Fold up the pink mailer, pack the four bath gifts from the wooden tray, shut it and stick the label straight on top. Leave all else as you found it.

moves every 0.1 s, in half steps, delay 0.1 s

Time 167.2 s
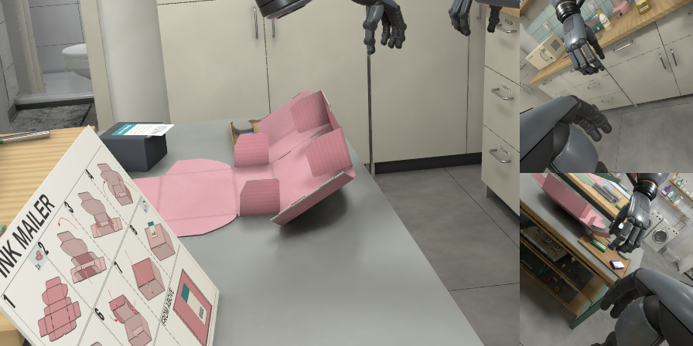C520 R624585703501600499401501484045t517516624i526578624m506578624r485577621e717564662 L565584678500600499422500437060t517492624i527415625m506415625r484415621e509538579

B520499483
R499496493 L500496492 B508499495
B501499505
B500499513
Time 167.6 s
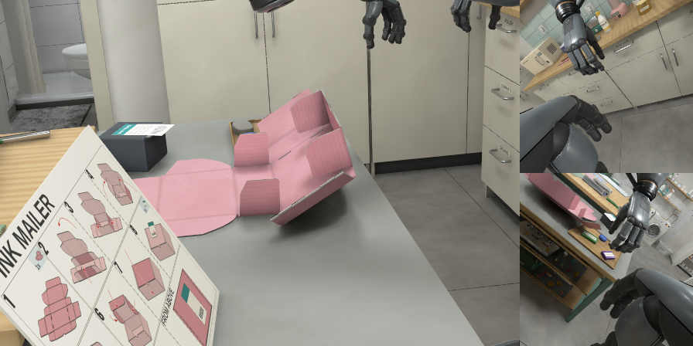C520 R626585711501600499401501488045t517516624i526578624m506578624r485577621e717564666 L566584688500600499419500441060t517492624i527415625m506415625r484415621e505538596

R500500497 B500499522
L497502503 B500499530
L496502501 B499499537
R499498499 B499499543
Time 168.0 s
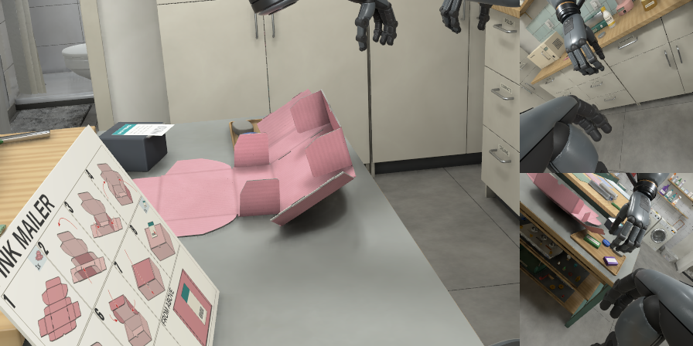C520 R618585710501600499402501481045t517516624i526578624m506578624r485577621e713564671 L560584682500600500424500435060t517492624i527415625m506415625r484415621e505538588

B500499550
B500499556
R499502501 B499499562
B499499567
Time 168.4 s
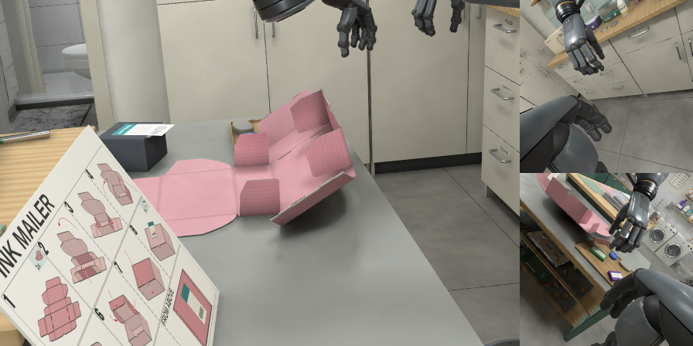C520 R601585705501600500406501466045t517516624i526578624m506578624r485577621e701564682 L547584669500600500435500424060t517492624i527415625m506415625r484415621e508538569

R499498499 L500500497 B500499571
B500499575
R499500499 B500499579
B500499581
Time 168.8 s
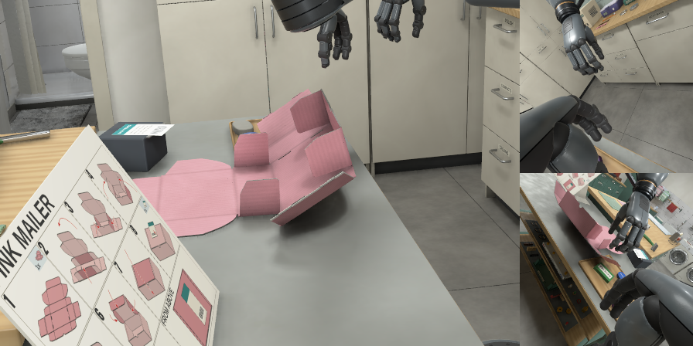C520 R577585695501600500416501446045t517516624i526578624m506578624r485577621e681564695 L533584648500600500454500411060t517492624i527415625m506415625r484415621e517538542

B500499582
B499499582
B500499581
B500499579
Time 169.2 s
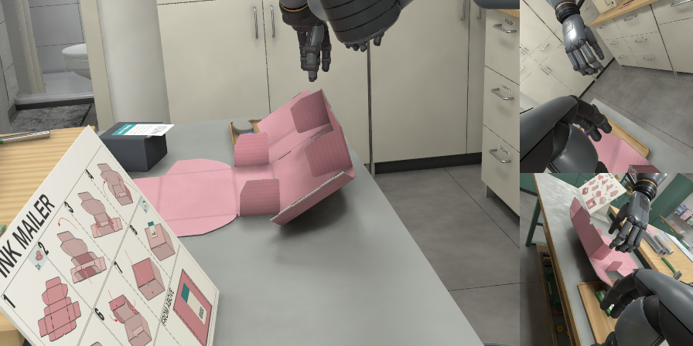C520 R555585678501600500432501427045t517516624i526578624m506578624r485577621e656564703 L524584621500600500477500403060t517492624i527415625m506415625r484415621e535538515

B500499578
B500499575
B500499570
B500499566
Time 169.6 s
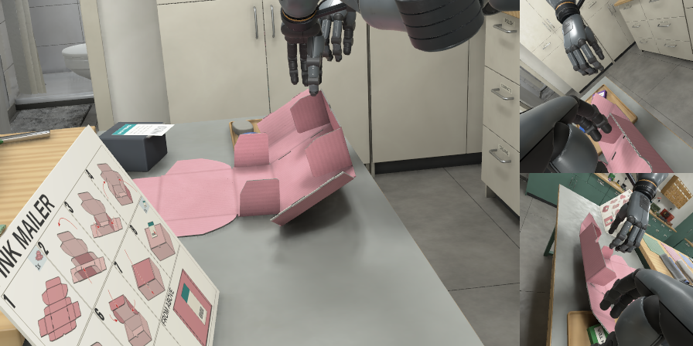C520 R538585658501600501451501413045t517516624i526578624m506578624r485577621e630564706 L521584595500600500500500400060t517492624i527415625m506415625r484415621e557538494

B500499561
R501500501 B501499555
B501499548
B500499541
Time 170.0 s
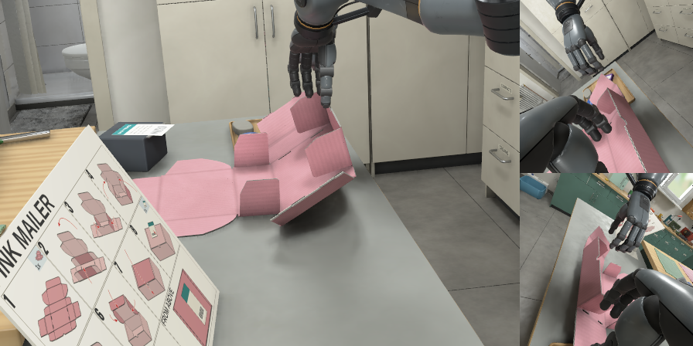C520 R529585640501600501467501405045t517516624i526578624m506578624r485577621e609564703 L524584575500600500518500402060t517492624i527415625m506415625r484415621e578538482

B500499534
L501498501 B501499525
R501500501 B501499517
R500500503 L498500504 B500499510
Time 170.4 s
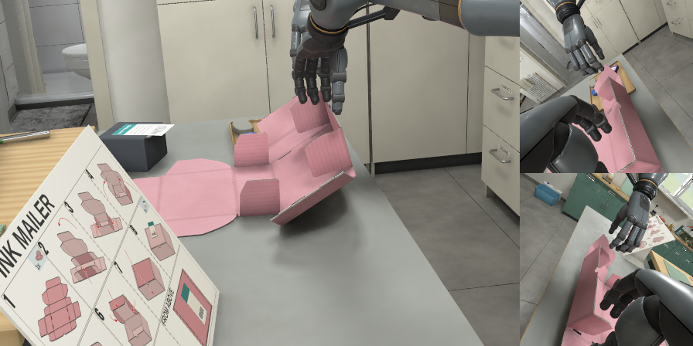C520 R525585629501600501477501403045t517516624i526578624m506578624r485577621e598564700 L526584565500600500528500404060t517492624i527415625m506415625r484415621e591538476

R500500503
hold
hold
hold
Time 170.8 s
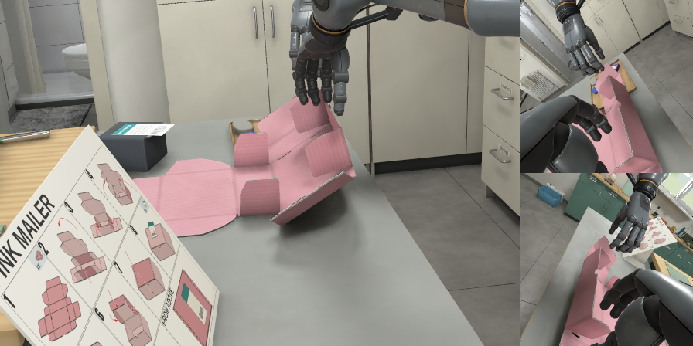C520 R525585628501600501478501402045t517516624i526578624m506578624r485577621e597564699 L527584564500600500529500404060t517492624i527415625m506415625r484415621e593538476

hold
R498500507499498501500 L492506515500506500500t500497500i500501500m500501500r500501500 B500500500
R498500515497496500500 L482512533500514500500t500493500i500504500m500502500
R496502520497494500500 L473516550500520500500t500497500i500502500m500501500
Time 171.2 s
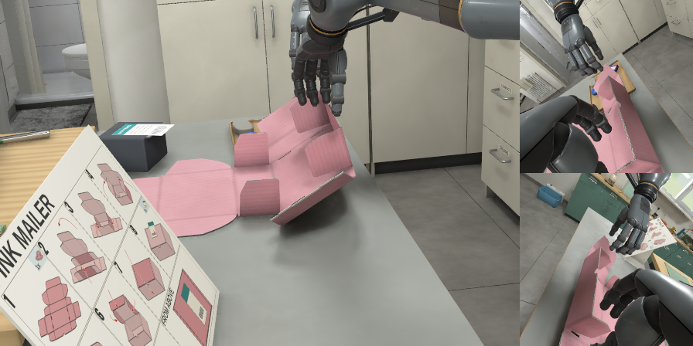C520 R525585629500600500479500402045t517516624i526578624m506578624r485577621e597564700 L525585566500600500526500403058t517490624i527416625m506415625r484416621e591539477

R494504522496494501500 L467520558500524500500t500501500m500501500
R493504525494492500500 L467534558499524501500t500502500
R496502528494492500500 L471546551499522501500
R496502531493492501500 L483556532501514501500
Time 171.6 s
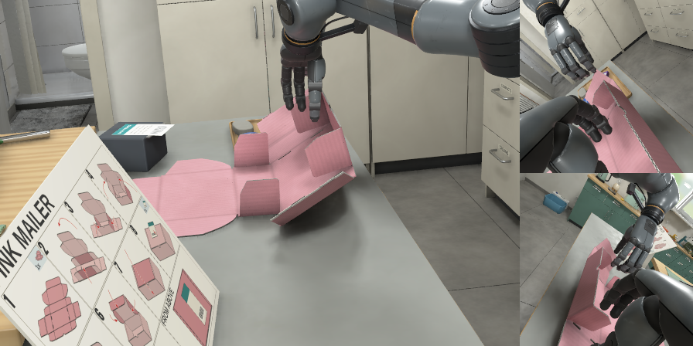C520 R524585635501600496484497401045t517516624i526578624m506578624r485577621e599564701 L518591578501600499508499400055t517489624i527417625m506417625r484416621e578546487

R495502532493490501500 L494562514501506501500
R493502537493488501500 L500568503
R493504539493488501500 L499566501
R491506541492488500500 L500566500
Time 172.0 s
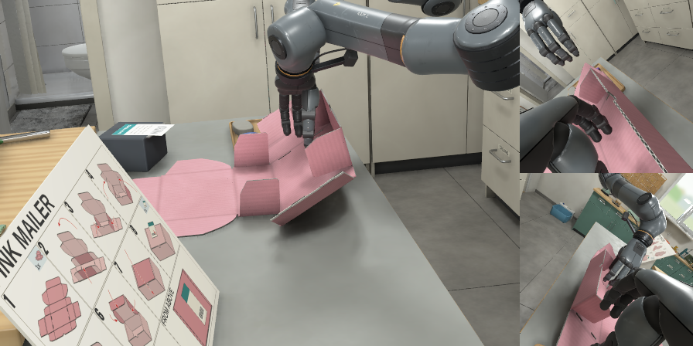C520 R522586642500600491492491401045t517516624i526578624m506578624r485577621e600563702 L517605581500600500504500400055t517489624i527417625m506417625r484416621e575551493

R491506541492490500500 L500562503
R492508538490490501500 L503552500
R495512535487490501500 L507542499
R496516531486494500500 L508534500
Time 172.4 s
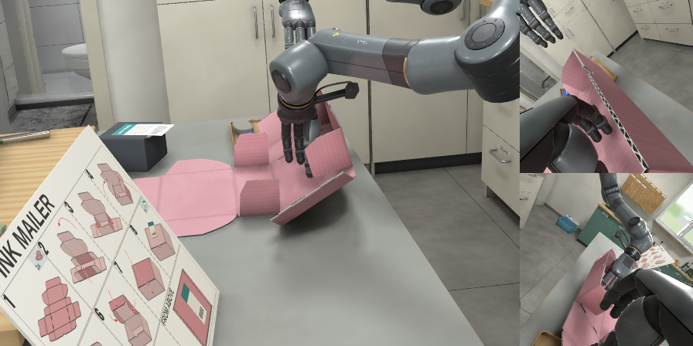C520 R521588651500599483501483401045t517516624i526578624m506578624r485577621e601562703 L517618582500600500504500400055t517489624i527417625m506417625r484416621e577556496

R496518528486496500500 L508528500
R498522524484498501500 L506526500
R496524520484498501500 L506526500
R498524515486498500500 L506524500
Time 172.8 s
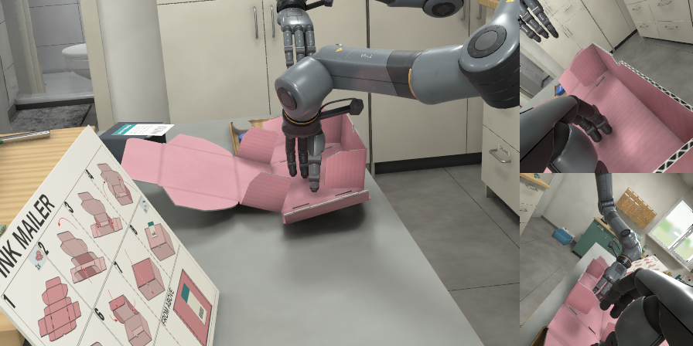C520 R520592656501596471503471404045t517516624i526578624m506578624r485577621e602563702 L518624582500600500504500400055t517489624i527417625m506417625r484416621e578558497

R500522514486500500500 L503522500
R501520513486502500500 L500522500
R500520511487500498500 L503522500
R498516510490500498500 L504524499
